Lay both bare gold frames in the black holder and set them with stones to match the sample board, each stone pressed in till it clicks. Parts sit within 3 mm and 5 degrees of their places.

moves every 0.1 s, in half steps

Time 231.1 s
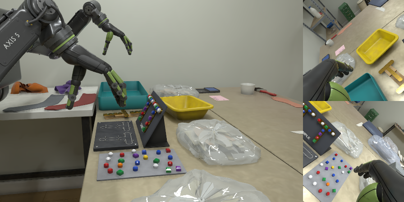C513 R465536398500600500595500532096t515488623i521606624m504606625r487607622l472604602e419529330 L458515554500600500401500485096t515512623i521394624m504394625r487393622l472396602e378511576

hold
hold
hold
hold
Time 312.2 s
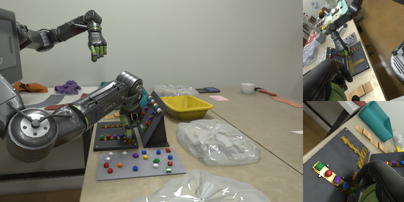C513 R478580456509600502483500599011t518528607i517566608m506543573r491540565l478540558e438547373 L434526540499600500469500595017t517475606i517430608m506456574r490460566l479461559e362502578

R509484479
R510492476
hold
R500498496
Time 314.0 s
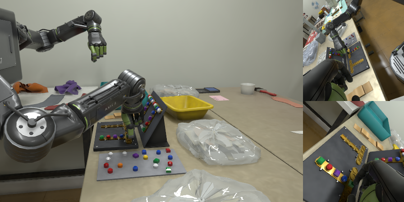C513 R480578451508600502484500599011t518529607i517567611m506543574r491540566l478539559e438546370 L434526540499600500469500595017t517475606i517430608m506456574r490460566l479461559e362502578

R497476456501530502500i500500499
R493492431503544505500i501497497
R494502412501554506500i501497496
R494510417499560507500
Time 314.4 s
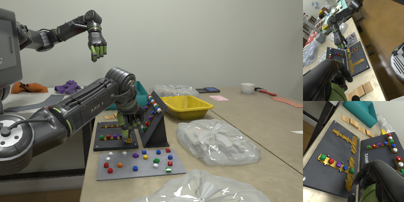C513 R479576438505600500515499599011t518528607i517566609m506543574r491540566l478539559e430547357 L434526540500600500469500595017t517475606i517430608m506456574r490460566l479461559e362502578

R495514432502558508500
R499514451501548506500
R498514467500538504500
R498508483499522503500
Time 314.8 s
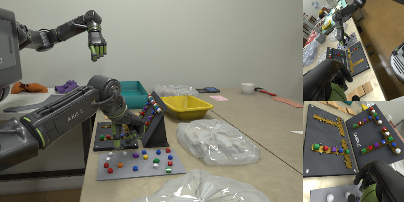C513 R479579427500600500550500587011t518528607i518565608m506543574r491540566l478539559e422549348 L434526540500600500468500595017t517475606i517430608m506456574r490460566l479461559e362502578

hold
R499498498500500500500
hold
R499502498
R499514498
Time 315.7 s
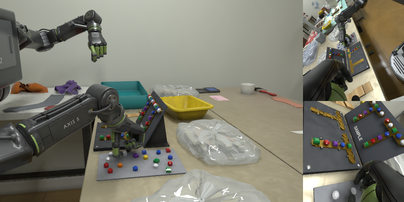C513 R479584426499600500552500585011t518528607i518565608m506543574r491540566l478539559e419550348 L434526540500600500469500595017t517475606i517430608m506456574r490460566l479461559e362502578

hold
hold
hold
Rt500504500i500495500
hold
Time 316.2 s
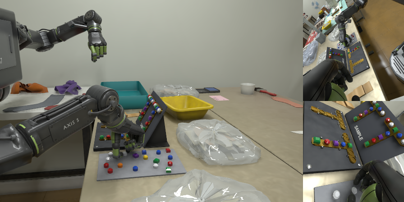C513 R478584426500600500552500585007t518530607i518563608m506543574r491540566l478539559e419550348 L434526540500600500469500595017t517475606i517430608m506456574r490460566l479461559e362502578

Ri501495500
Rt500502500i501495500
Rt500502500i501495500
Rt500499500i500499500
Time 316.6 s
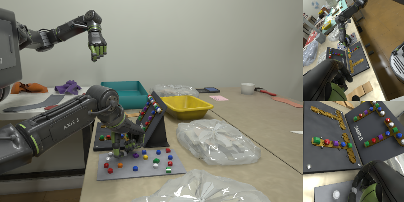C513 R478584426500600500552500585003t518533607i519558609m506543574r491540566l478539559e419550348 L434526540500600500469500595017t517475606i517430608m506456574r490460566l479461559e362502578

Rt500500498i500499498m500500499r499500499l501500499
Rm500500497r499500498l501501498
Rt500503499i500497499r500500497
Rt500502500m500500497l500501498
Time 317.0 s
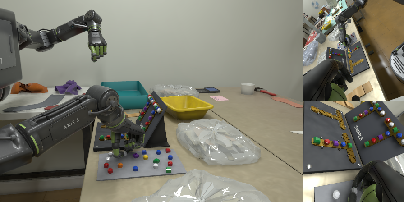C513 R478584426500600500552500585003t518533606i518558608m507543571r490540563l479540557e419550348 L434526540500600500469500595017t517475606i517430608m506456574r490460566l479461559e362502578

R499490498
R499476498r500501499l500500499
R500466504500506500500m500500499
R501462515500518500500
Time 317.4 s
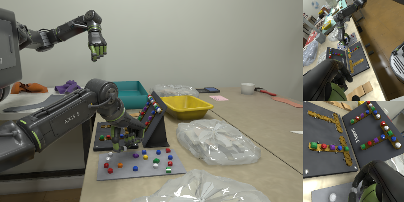C513 R479580427500600500555500583002t518533606i518558608m507543570r490541562l479540556e420549349 L434526540499600500469500595017t517475606i517430608m506456574r490460566l479461559e362502578

R502466533500530500500
R504472554500542500500
R506486565500548500500
R505504561500550500500
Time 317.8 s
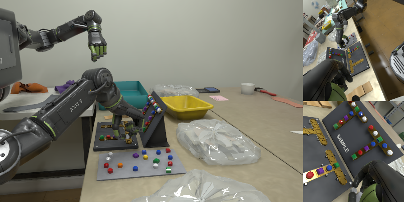C513 R480575439499600501578500562002t518533606i518558608m507543569r490541562l479540556e424554360 L434526540499600500468500595017t517475606i517430608m506456574r490460566l479461559e362502578

R503518544500546500500
R501522527499538498500
R499516512499524498500
R499506503500510500500
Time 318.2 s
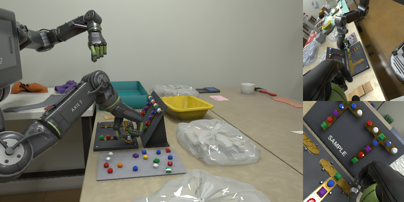C513 R480579444500600500591500542002t518533606i518558608m507543569r490541562l479540556e424559371 L434526540499600500469500595017t517475606i517430608m506456574r490460566l479461559e362502578

hold
hold
R497508499
R497514499
R497510499
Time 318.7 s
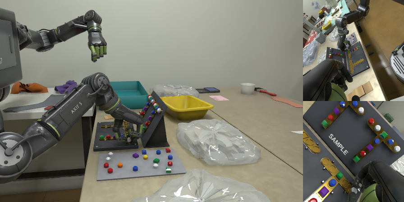C513 R480581444499600500591501542002t518533606i518558608m507543569r490541562l479540556e423560371 L434526540500600500469500595017t517475606i517430608m506456574r490460566l479461559e362502578

R499502498
hold
hold
R498502496i500499500
R498504496t499500500i500500501
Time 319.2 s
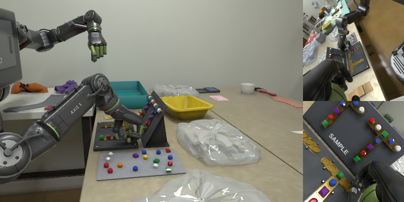C513 R480581444500600501591500542002t518533606i518558608m507543569r490541562l479540556e423560371 L434526540500600500469500595017t517475606i517430608m506456574r490460566l479461559e362502578

R499502498t500497500i500502500
R499500498t500495500i499504500
R499490498t500494502i499508500m500500501r500500501l500500501
R498480496t500497500i499508500m500500502r500500502l500500502
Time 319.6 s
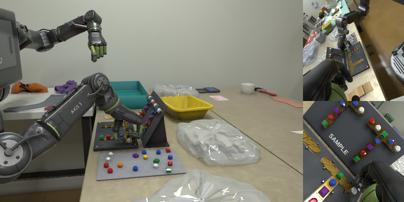C513 R480580444499600500591501542011t517527608i518564608m507543570r490541563l478540557e423560371 L434526540499600500468500595017t517475606i517430608m506456574r490460566l479461559e362502578

R493478490t500500499i500504500m500500504r500499503
R485488485r500500502
R483498484i500499500r500500502l500500501
R486502487m500500501r500500501
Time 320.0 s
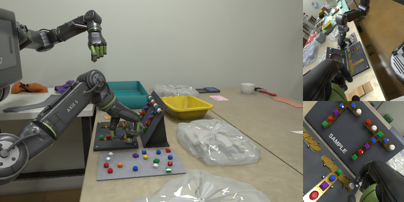C513 R478578442499600500591500542011t517528606i518566608m507543573r490541565l478540559e422559369 L434526540500600500469500595017t517475606i517430608m506456574r490460566l479461559e362502578

R493512490
R498522496l501499501
R496528497500500500500
R494532497
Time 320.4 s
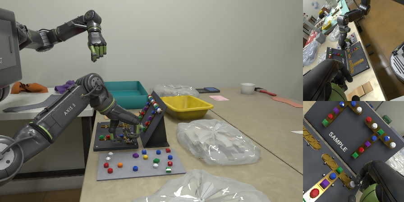C513 R478580442502600502591498541010t517528606i518564604m507543574r490541566l479539560e420560368 L434526540500600500469500595017t517475606i517430608m506456574r490460566l479461559e362502578

R494530497i499501504
Ri499502506
Ri499503507
Ri498504508
R491522496i498504508
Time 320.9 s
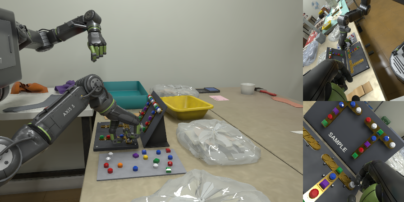C513 R478580442503600503591497541010t517528606i518563604m507543574r490541566l479539560e420560367 L433526540500600500469500595017t517475606i517430608m506456574r490460566l479461559e362502578

R491498496i498505509
R495474491497502506500i498505508
R510470476497514504500i499505505
R529476462498524501500i500501500
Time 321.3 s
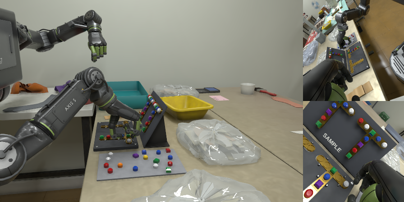C513 R479576439500600501594500535013t517528606i516569613m507543574r490541566l479539560e422559368 L434526540499600500468500595017t517475606i517430608m506456574r490460566l479461559e362502578

R552488449498528501500i501498496
R574498440500530500500i501497495
R592504439500530500500
R599510440500532500500i500499499
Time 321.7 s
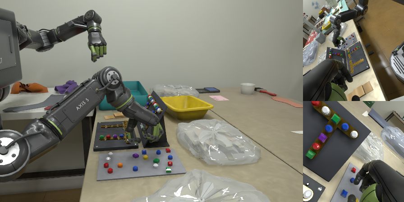C513 R496576426499600501599501514011t517528606i517566608m507543574r490541566l479539560e425557367 L434526540500600500469500595017t517475606i517430608m506456574r490460566l479461559e362502578

R590512452500530500500
R572512466499528498500
R553508481501518497500
R535506488
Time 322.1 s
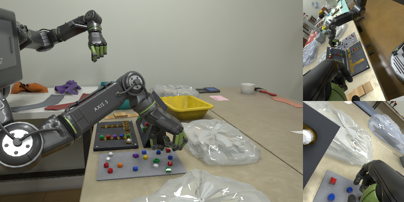C513 R511579420499600501600501497011t517528606i517566608m507543574r490541566l479539560e431554371 L434526540499600500468500595017t517475606i517430608m506456574r490460566l479461559e362502578

R517504493
hold
hold
hold
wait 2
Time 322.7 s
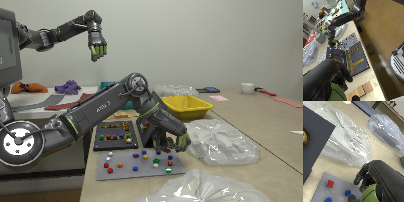C513 R512579420500600501600500497011t517528606i517566608m507543574r490541566l479539560e431553372 L434526540499600500469500595017t517475606i517430608m506456574r490460566l479461559e362502578

R497514499
R497528499
R496526500
R497514499
